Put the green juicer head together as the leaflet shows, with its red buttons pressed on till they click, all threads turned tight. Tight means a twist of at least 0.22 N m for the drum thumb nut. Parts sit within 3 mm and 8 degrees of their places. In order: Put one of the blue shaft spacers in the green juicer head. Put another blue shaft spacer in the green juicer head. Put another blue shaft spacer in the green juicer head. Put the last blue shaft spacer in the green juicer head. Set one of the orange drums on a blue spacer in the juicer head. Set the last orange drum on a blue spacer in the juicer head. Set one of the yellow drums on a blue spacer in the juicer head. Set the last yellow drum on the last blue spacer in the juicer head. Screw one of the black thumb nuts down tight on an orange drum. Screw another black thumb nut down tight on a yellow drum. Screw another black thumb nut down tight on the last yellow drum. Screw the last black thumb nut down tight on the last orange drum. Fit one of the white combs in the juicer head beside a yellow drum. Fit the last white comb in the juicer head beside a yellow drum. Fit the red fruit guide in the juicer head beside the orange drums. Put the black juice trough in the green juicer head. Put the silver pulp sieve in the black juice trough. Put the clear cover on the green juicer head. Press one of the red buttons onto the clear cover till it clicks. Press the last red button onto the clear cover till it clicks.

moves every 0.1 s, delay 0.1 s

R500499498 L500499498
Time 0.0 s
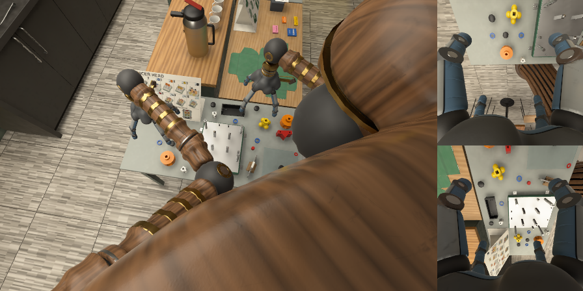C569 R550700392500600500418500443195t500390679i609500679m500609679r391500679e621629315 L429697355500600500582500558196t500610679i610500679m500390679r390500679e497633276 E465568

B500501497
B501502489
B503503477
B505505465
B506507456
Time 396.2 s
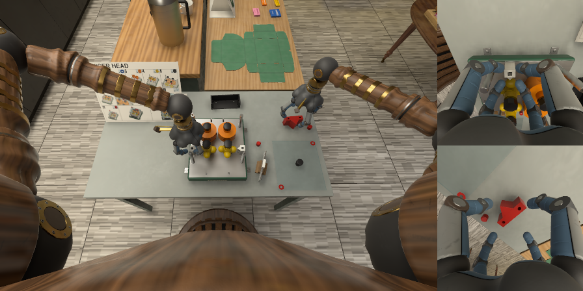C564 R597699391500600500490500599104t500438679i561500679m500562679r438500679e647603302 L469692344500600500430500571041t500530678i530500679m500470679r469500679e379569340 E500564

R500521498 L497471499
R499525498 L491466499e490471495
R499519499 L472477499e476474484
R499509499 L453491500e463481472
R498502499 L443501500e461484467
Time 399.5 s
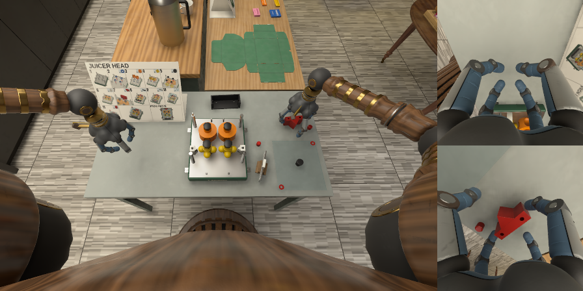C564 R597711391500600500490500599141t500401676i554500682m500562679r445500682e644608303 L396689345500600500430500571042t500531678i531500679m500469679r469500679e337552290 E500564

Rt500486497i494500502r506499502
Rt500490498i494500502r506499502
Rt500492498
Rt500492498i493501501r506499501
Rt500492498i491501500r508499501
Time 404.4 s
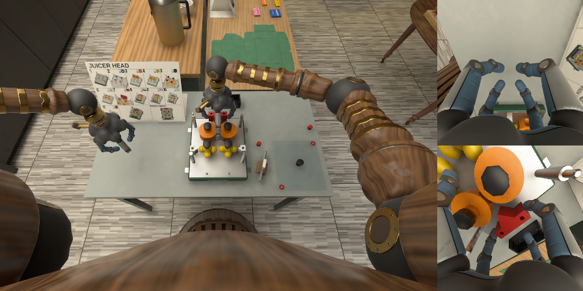C564 R499694386500600499497501600169t500373669i552501687m500562679r447499687e593609341 L396689345500600500430500571042t500531678i531500679m500469679r469500679e338552290 E500564

R501505499e498500501
R501504499e497501500
R501505499e497502499
R501505499
R501505499
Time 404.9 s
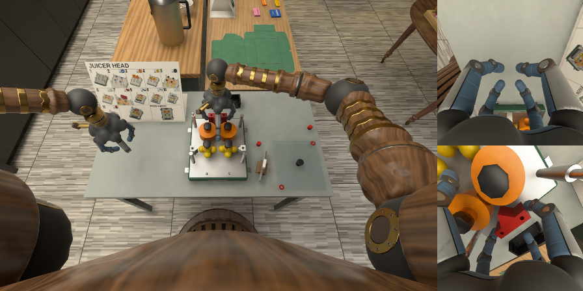C564 R499697386500600499497501600169t500373669i552501687m500562679r447499687e592610341 L396689345500600500430500571042t500531678i531500679m500469679r469500679e338552290 E500564

R501504499
R501502499
R501500499
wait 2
Rt500495498i506500498r494501498
hold
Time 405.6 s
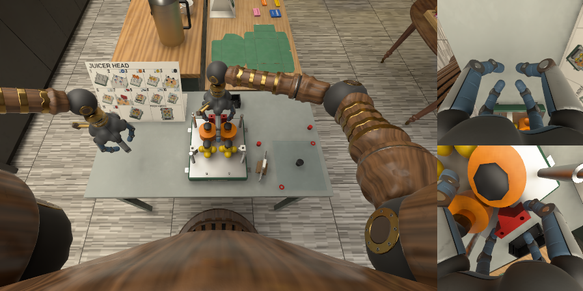C564 R499699386500600499497501600169t500373669i552501687m500562679r447499687e592611341 L396689345500600500430500571042t500531678i531500679m500469679r469500679e338552290 E500564

Rt500495498i506499498r494501498
Rt500495498i506499498r494500498
Rt500495497i506499498r494500498
Rt500494497i506500498r494500498
Rt500494496i506500498r495500498
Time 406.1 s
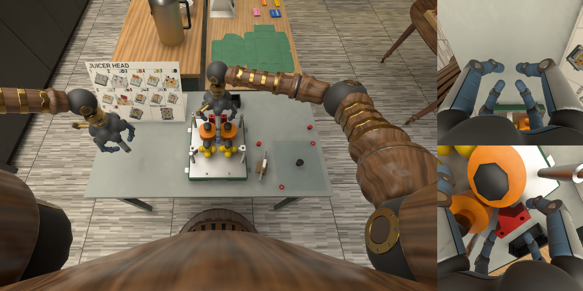C564 R499699386500600499497501600178t500364664i561500683m500562679r438499683e592611341 L396689345500600500430500571042t500531678i531500679m500469679r469500679e338552290 E500564

Rt500495497i504500498r497500498
Ri502500498r499500498
Ri499500498r501500498
Ri498500498r502500498
Ri497500498r502500498
R501498499t500533518i496500499m500497500r504500499
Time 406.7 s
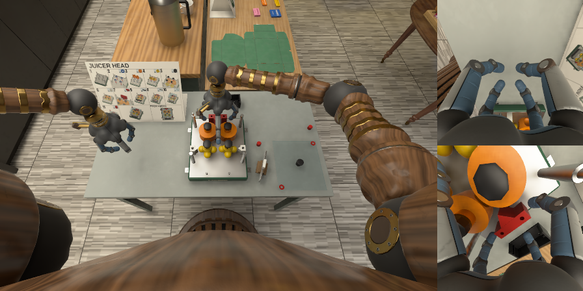C564 R499699386500600499497501600184t500358661i563500679m500562679r437500679e592611341 L396689345500600500430500571042t500531678i531500679m500469679r469500679e338552290 E500564

R501491499t500540518i491500499m500492500r509500499
R501482500500501501500t500539514i488500500m500488500r512500500
R503472505500503501500t500524503i488500500m500488500r512500500e502487506
R505466512500506500500t500518500i488500500m500488500r512500500e500483509
R508469527500514500500t500517500i488500500m500488500r512500500e495485509
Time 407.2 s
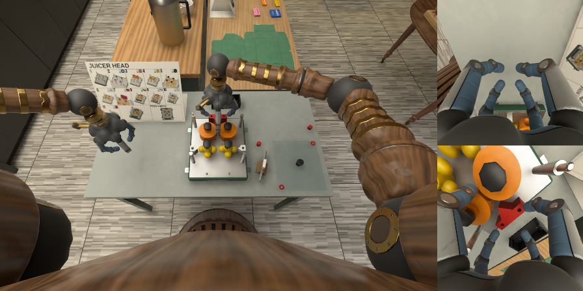C564 R500686390500600500505501600117t500410679i547500679m500547679r453500679e594605343 L396689345500600500430500571042t500531678i531500679m500469679r469500679e338551290 E500564

R511480543500522500500t500517500i488500500m500488500r512500500e488489509
R512497550500525500500t500517500i488500500m500488500r512500500e482495507
R513513550501525500500t500514500i487500500m500487500r512500500e477502506
R513522547501524500500t500512500i487500500m500487500r512500500e473504505
R513524544501522500500t500512500i494500500m500494500r507500500e470504505
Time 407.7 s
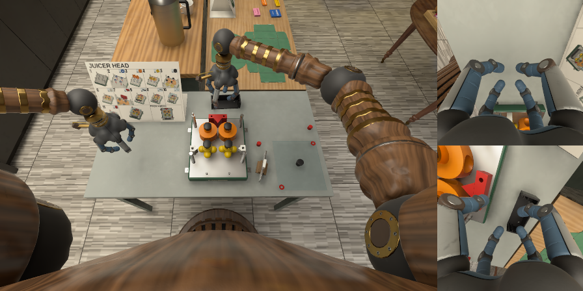C564 R506688415499600498546502589079t500432679i531500679m500531679r468500679e584603346 L396689345500600500430500571042t500531678i531500679m500469679r469500679e338552290 E500564

R511522536502519500500t500512500i494500500m500494500r506500500e471505504
R508520528502515499500t500512500r504500500e473502502
R505515518502510499500t500512500
R504511510502505500500t500512500
R502506503502502500500t500512500
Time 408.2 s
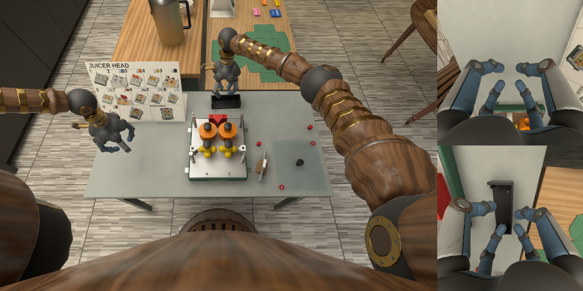C564 R510698429500600499566501575055t500451679i525500679m500525679r475500679e573604348 L396689345500600500430500571042t500531678i531500679m500469679r469500679e338551289 E500564

R502501500t500513500
Rt500513500
Rt500513500
Rt500513500
Rt500505498i491500496m500492496r509500496
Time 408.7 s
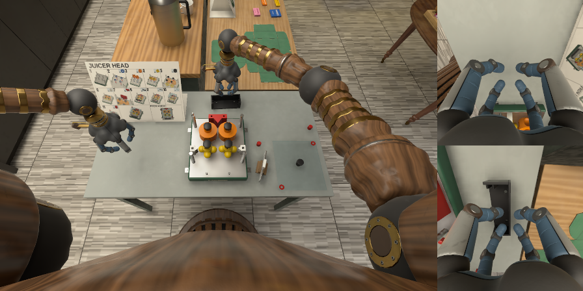C564 R510698429500600500567500574033t500472679i525500679m500525679r475500679e573605348 L396689345500600500430500571042t500531678i531500679m500469679r469500679e338551290 E500564

Rt500502500i500500499m500500499r500501500
R500499498t500502500i501500500m500501500
hold
hold
Rr499500500
hold
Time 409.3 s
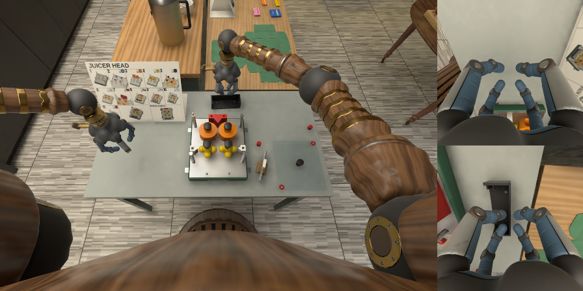C564 R510698429500600500567500574029t500475679i524500679m500524679r475500679e573605348 L396689345500600500430500571042t500531678i531500679m500469679r469500679e338551290 E500564

R501503499
R502509499
R502517498
R501523498
R500521498
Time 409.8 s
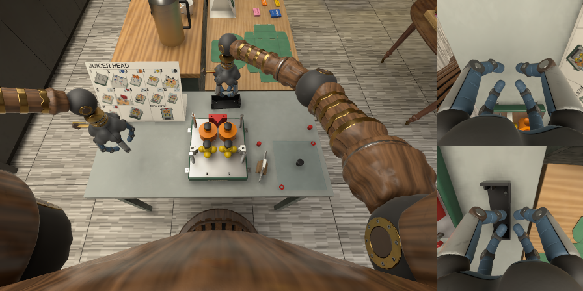C564 R510707429500600500567500574029t500475679i525500679m500524679r475500679e569608347 L396689345500600500430500571042t500531678i531500679m500469679r469500679e338551290 E500564

R501513498500500500500
R502506498
R501502498
hold
hold
Rt500505500i495500500m500495500r505500500
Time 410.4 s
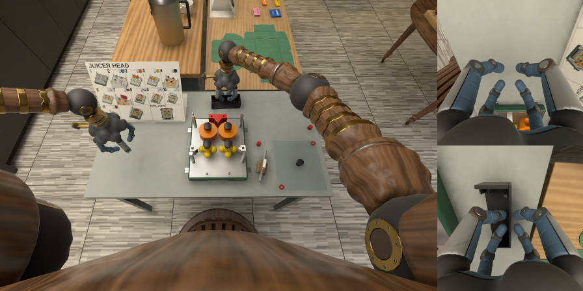C564 R510710429500600500567500574029t500475679i525500679m500524679r475500679e567610346 L396689345500600500430500571042t500531678i531500679m500469679r469500679e338551290 E500564

hold
Rt500505500i495500500m500495500r505500500
Rt500505500i495500500m500495500r506500500
Rt500505500i495500500m500495500r505500500
Rt500505500i495500500m500495500r506500500
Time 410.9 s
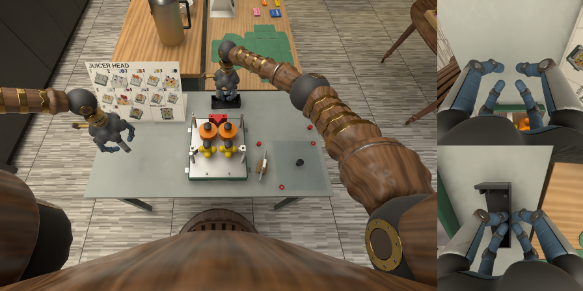C564 R510710429500600500567500574015t500483679i518500679m500518679r482500679e567610346 L396689345500600500430500571042t500531678i531500679m500469679r469500679e338551290 E500564

Rt500505500i494500500m500494500r506500500
Rt500500499i494500500m500499500r504500500
R501499499t500509495i487500492m500487492r513500492
Rt500518489i475499482m499474482r525500482
Rt500525484i466499473m499466474r534501473
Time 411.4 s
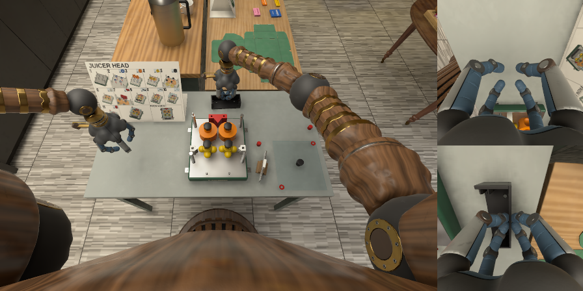C564 R510710429500600500567500574006t500487678i513501678m501513678r488499678e567610346 L396689345500600500430500571042t500531678i531500679m500469679r469500679e338551290 E500564

Ri468498475m498468476r531502476
Rt500521485i469497476r530503478
Ri469496476r529503478
hold
hold
R501492498
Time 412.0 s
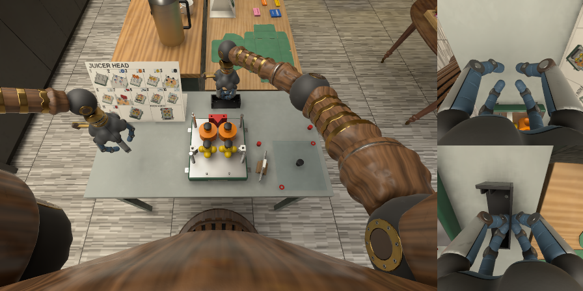C564 R510710429500600500567500574004t500488677i512502677m501512677r489498677e567610346 L396689345500600500430500571042t500531678i531500679m500469679r469500679e338551289 E500564

R501485498i469495476r529504478
R501476499e504488505
R501468497500499500500
R501462490500493500500
R500462479499485501500i469494476m497469477r529506478
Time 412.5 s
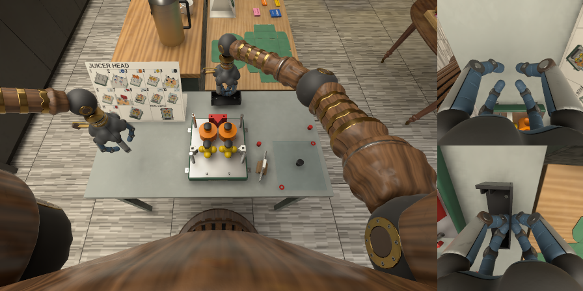C564 R510697427500600501563499577004t500488677i512502677m501512677r489499677e576605347 L396689345500600500430500571042t500531678i531500679m500469679r469500679e338551289 E500564

R499462468499475500500e528489500
R497463458499467500500e530487499
R496466452499464500500e529488498
R497468451498462500500e525487498
R497470450498461499500i469493476r529507478e521487498
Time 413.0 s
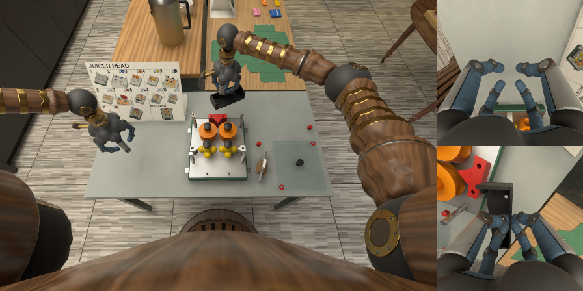C564 R508679408500600501516499599004t500488677i512502677m501512677r489499677e594599345 L396689345500600500430500571042t500531678i531500679m500469679r469500679e337551289 E500564

R497472450498461499500e518487498
R496482447498460500500e515490498
R496491445498458500500t501521486i469492475m496469477e512492498
R496496444498457499500e510494498
R496496444499456499500e507493499
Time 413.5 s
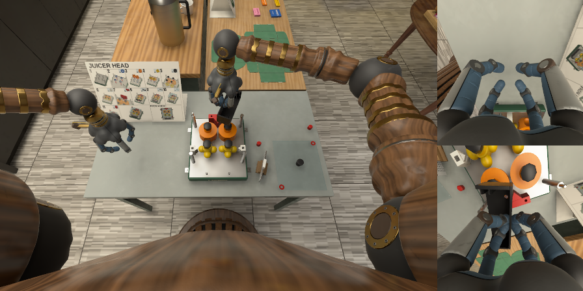C564 R506669380500600501442499582004t500488677i512502677m501512677r489499677e604593343 L396689345500600500430500571042t500531678i531500679m500469679r469500679e338551290 E500564

R496496444499456500500e505492500
R496496444498457500500t501521486i469491476r529508478e503491502
R496497444498457500500e499489504
R496497444499457499500
R496496443499457499500
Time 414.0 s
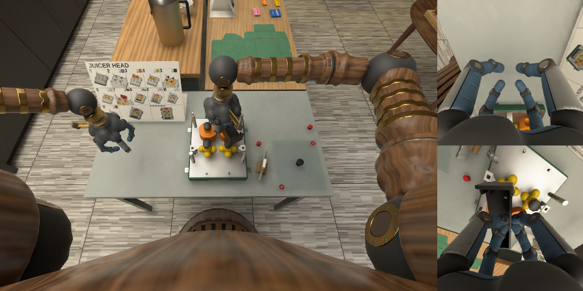C564 R503667349500600501401500513004t500488677i512502677m501512677r489499677e606588345 L396689345500600500430500571042t500531678i531500679m500469679r469500679e338551290 E500564

R496498444499457500500t501521485i468490475r529509478
R496509448499459500500e486496507
R496523452499464500500e482501507
R498535463499472500500e484511503
R499543474499480500500t501521486i468489475m495469477r528510478
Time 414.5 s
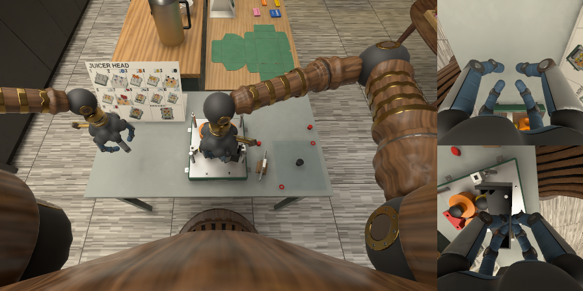C564 R501676320501600500422501438004t500488677i512502677m501512677r489499677e599588348 L396689345500600500430500571042t500531678i531500679m500469679r469500679e338552290 E500564

R500541482499487500500
R500532488500492500500
R500521492500495501500
R501512497
R501505499t501521486i468488475r528511479
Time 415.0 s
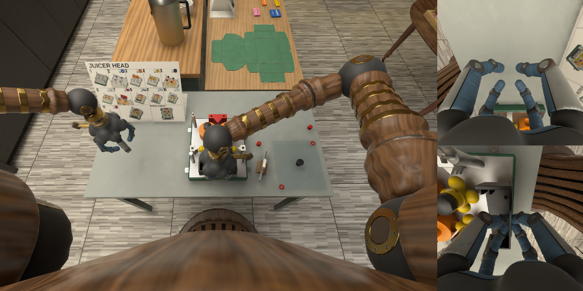C564 R500693314500600500432500426004t500488677i512501677m501512677r489499677e595596346 L396689345500600500430500571042t500531678i531500679m500469679r469500679e338552290 E500564

hold
Rt501521486r528512479
Rt501521486
R501499499501500500500t501521486i468487475m494469477
R501501499502501500500t501521486
R501503499502502500500t501521486
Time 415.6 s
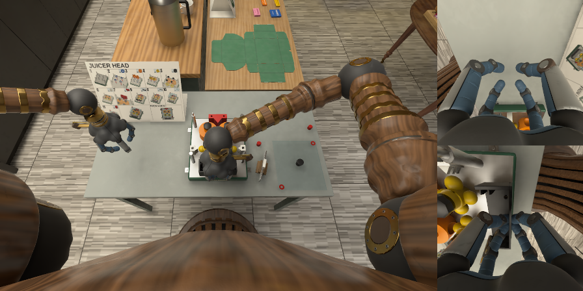C564 R500693315500600501432501427004t500488677i512501677m501512677r489499677e595597346 L396689345500600500430500571042t500531678i531500679m500469679r469500679e338552290 E500564

R501504499502502500500t501521485
R501504499t501521485
R501504499t501521485r528513478
R501504499t502521485i468486474
R501505499t502521486r528513479
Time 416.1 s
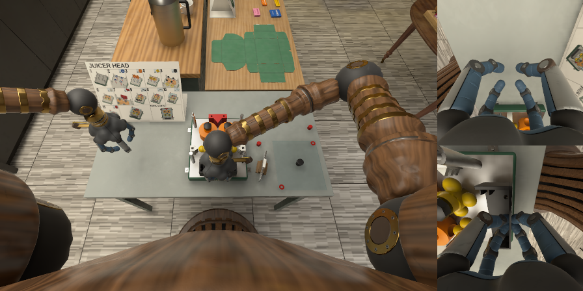C564 R500696315500600503430502428004t500488677i512501677m501512677r489499677e595599346 L396689345500600500430500571042t500531678i531500679m500469679r469500679e338552290 E500564

R501505499t502521486
R501505499t502521486
R501504499t502521485
R501503499t502521485m493469477r528514478
Rt502521485i468485474
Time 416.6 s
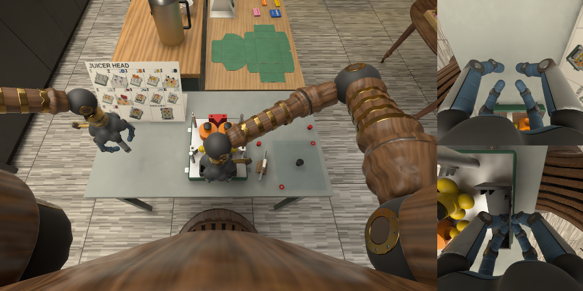C564 R500699315500600502430502428004t500488677i512501677m501512677r489499677e594600345 L396689345500600500430500571042t500531678i531500679m500469679r469500679e338552290 E500564

R501500499t502521486r528514479
Rt502521486
Rt502521486r528515479
Rt502518488i472487478m496473481r525513482
R501500499t501508495i487496492m497488493r511504493
Rt500499500i501500500m500501500r499500500
Rt500499500
R501498499t500499500i501500500m500502500r498501500
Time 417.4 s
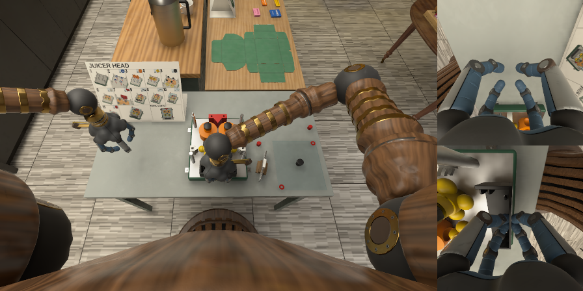C564 R500699315500600503430502428009t500486678i515502678m502514678r487498678e595601345 L396689345500600500430500571042t500531678i531500679m500469679r469500679e338552290 E500564

R501495499t500498499i501499499
R501491499t500496499i504499499m499504499r495501499
R501486498t500494500i506498500m498506500r493501500
R501482499t500494501i507498501m498507501r492501501
R501487499i504499502m499504502r495501502
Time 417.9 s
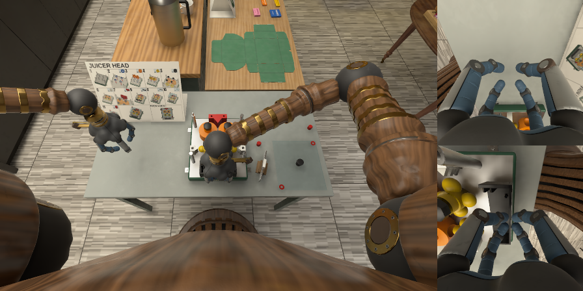C564 R500693315500600503430502428020t500480678i520500678m500520678r480499677e595598346 L396689345500600500430500571042t500531678i531500679m500469679r469500679e338552290 E500564

R501495499t500499501i502500501
Rt500500501
hold
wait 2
R504491500500499500500t500496500i504500500m500505500r496500500
R508483501500498500500t500490500i510500500m500510500r490500500
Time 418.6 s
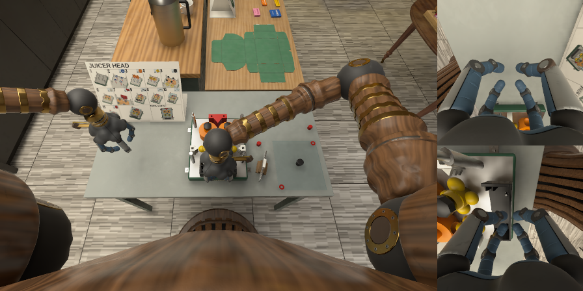C564 R501690315500600503431502427027t500477679i523500679m500523679r477500679e596596346 L396689345500600500430500571042t500531678i531500679m500469679r469500679e338552290 E500564

R517477503500495500500t500487500i512500500m500513500r488500500e517476502
R527473506499493500500i510500500r490500500e528467499
R537470508499491500500e539460494
R544469510499489500500t500499500
R549475511499487500500
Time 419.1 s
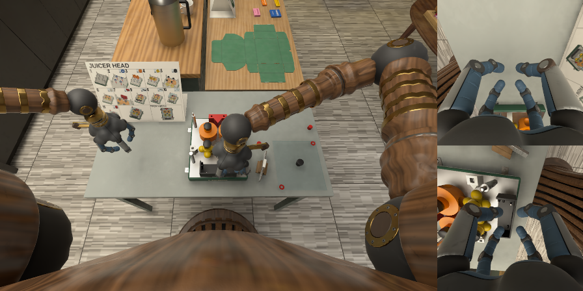C564 R517676319500600502442501418050t500465679i535500679m500535679r465500679e613577343 L396689345500600500430500571042t500531678i531500679m500469679r469500679e338552290 E500564

R551484512499486500500
R553497513499486500500
R553509513499486499500
R545523511499488499500
R535534509500491499500
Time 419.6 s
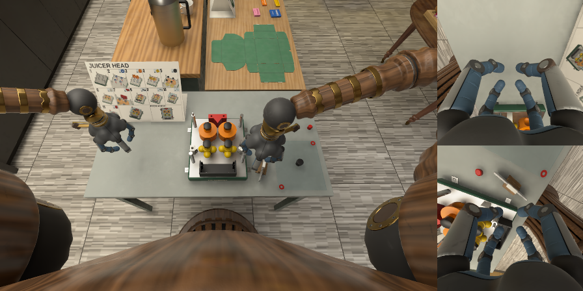C564 R544677326500600500466500406050t500465679i535500679m500535679r465500679e638562328 L396689346500600500430500571042t500531678i531500679m500469679r469500679e337552290 E500564

R524537506500494500500
R516532503500496500500
R509523501
R504515499
R502507499
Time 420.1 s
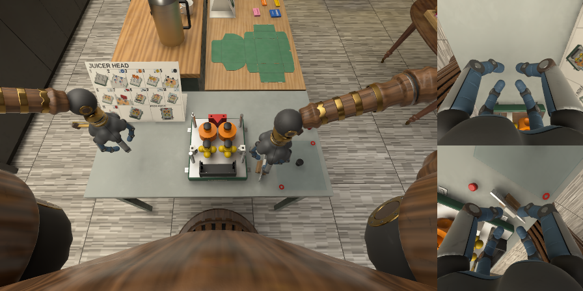C564 R552693328500600499472499404050t500465679i535500679m500535679r465500679e641569324 L396689345500600500430500571042t500531678i531500679m500469679r469500679e337552290 E500564

hold
hold
R500505499501499500500
R500513499
R500519499
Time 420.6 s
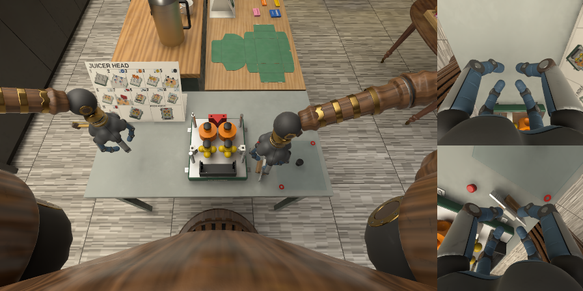C564 R552696328500600500473500404050t500465679i535500679m500535679r465500679e641572324 L396689345500600500430500571042t500531678i531500679m500469679r469500679e337552290 E500564

R500521499500499500500
R500516499
R500509498
R501504499
hold
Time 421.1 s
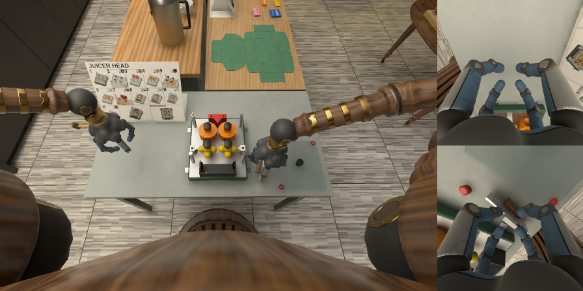C564 R552704328500600500474500404050t500465679i535500679m500535679r465500679e639577324 L396689345500600500430500571042t500531678i531500679m500469679r469500679e337552290 E500564

hold
Rt500503500i497500500m500497500r502500500
Rt500505500i495500500m500494500r505500500
Rt500505500
Rt500505500i495500500m500494500r505500500
Rt500505500i495500500m500494500r505500500
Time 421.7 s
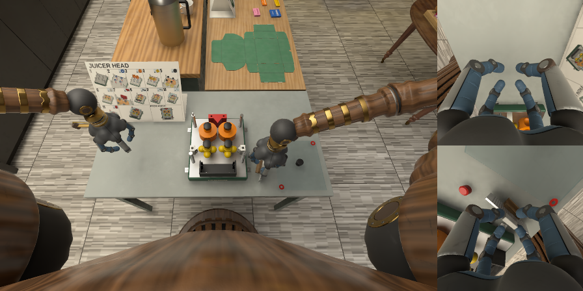C564 R552704328500600500474500404039t500471679i530500679m500529679r470500679e639577324 L396689345500600500430500571042t500531678i531500679m500469679r469500679e337552290 E500564

Rt500505500i495500500m500494500r505500500
Rt500500499i495500500m500499499r505500500
Ri495500500r505500500
Ri495500500r505500500
Ri494500500r505500500
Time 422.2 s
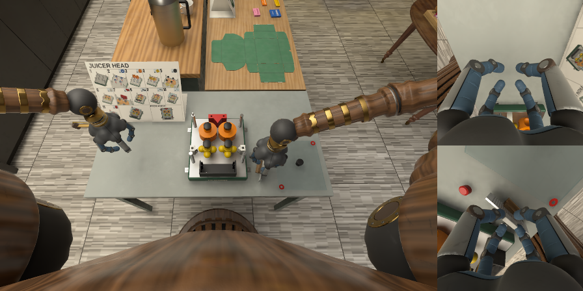C564 R552704328500600500474500404038t500471679i523500679m500529679r477500679e639577324 L396689345500600500430500571042t500531678i531500679m500469679r469500679e337552290 E500564

Ri494500500r505500500
Ri494500500r505500500
Ri494500500r506500500
Ri494500499r506500499
Ri494500499r506500499
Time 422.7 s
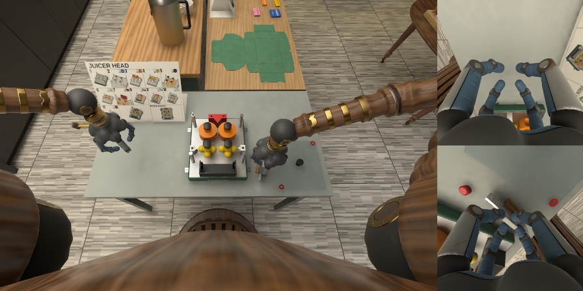C564 R552704328500600500474500404038t500471679i515500680m500529679r484500679e639577324 L396689345500600500430500571042t500531678i531500679m500469679r469500679e337552290 E500564

Ri498500499r506500499
Rt500502499i495500497m500495498r504500498
Rt500508496i487500492m500487494r511500493
Rt500511495i482500490m500483492r515500490
Rm500485493
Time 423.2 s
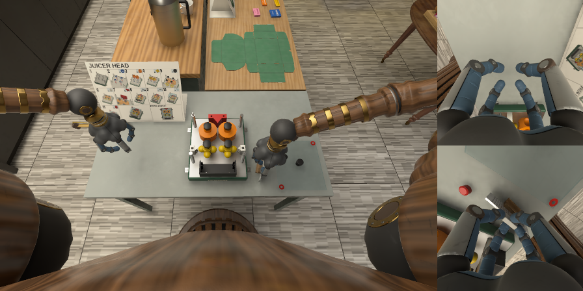C564 R552704328500600500474500404035t500472678i513500679m500527678r487500678e639577324 L396689345500600500430500571042t500531678i531500679m500469679r469500679e337552290 E500564

Ri484500491
Rt500509496
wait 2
R501495499
R501490499
R501485499
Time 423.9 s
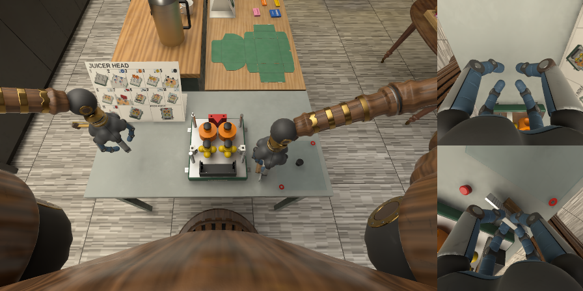C564 R552702328500600500474500404035t500472678i513500679m500527678r487500678e640576324 L396689345500600500430500571042t500531678i531500679m500469679r469500679e337552290 E500564

R501481499
R500478499t500511495i482500489m501483492r516500490
R499475499500501500500t500512494i480500487m501481490r518500488
R494469498500505500500t500514493i478500486m501479489r520500487
R486464498501511500500e494483507
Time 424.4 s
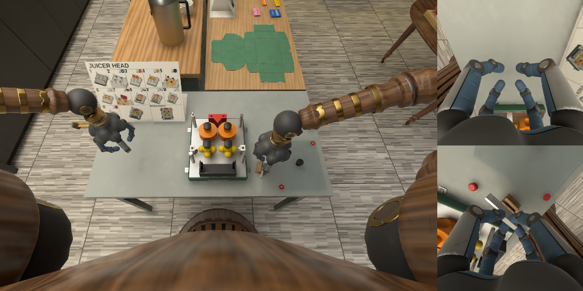C564 R549686328500600501468501405034t500473678i513500679m500526678r487500678e641567324 L396689345500600500430500571042t500531678i531500679m500469679r469500679e337552290 E500564

R475461498501518499500e486492514
R466459497501523499500e482500518
R461459497501526499500e476505522
R460461497501528499500e469504526
R456468495501530499500
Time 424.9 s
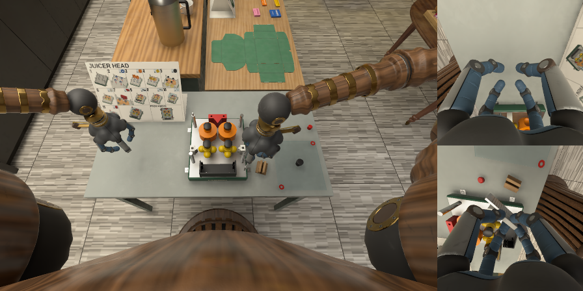C564 R532666327502600502432503427034t500473678i513500679m500526678r487500678e630566334 L396689345500600500430500571042t500531678i531500679m500469679r469500679e337552290 E500564

R453477496501533499500
R449491496500535499500
R449505496500535499500e443531525
R458522496501530499500e452532517
R469534497501523500500e465535507
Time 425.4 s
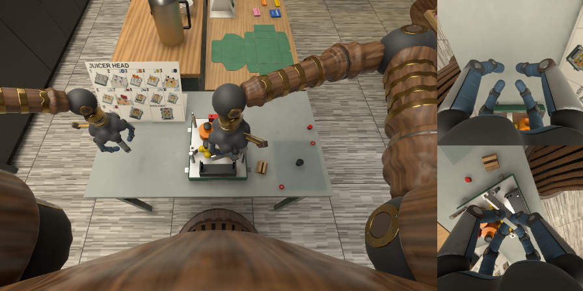C564 R505667325507600501401507485034t500473678i513500679m500526678r487500678e602579348 L396689345500600500430500571042t500531678i531500679m500469679r469500679e338552290 E500564

R480535497501515500500e477531502
R489528498500509500500e485522499
R495519499500505501500e494513498
R498512498501502501500e498509498
R500505499e499505499
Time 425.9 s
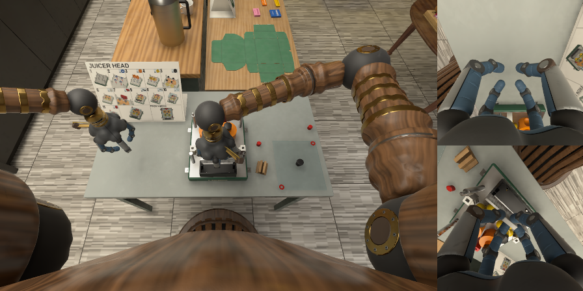C564 R499679325507600500400507498034t500473678i513500679m500526678r487500678e594591349 L396689345500600500430500571042t500531678i531500679m500469679r469500679e338552290 E500564

Re500500500
hold
hold
R501500499
R501502499
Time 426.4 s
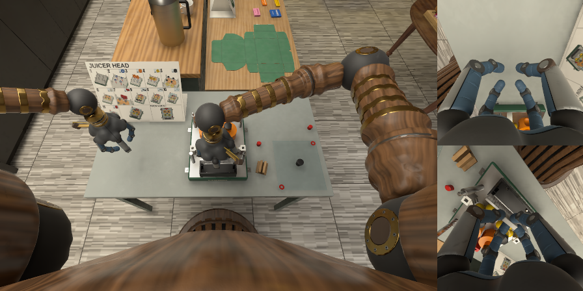C564 R499679325507600500400507498034t500473678i513500679m500526678r487500678e594591349 L396689345500600500430500571042t500531678i531500679m500469679r469500679e338552290 E500564

R501504499499501501500
R501504499
R501504499
R500504499
R498502499
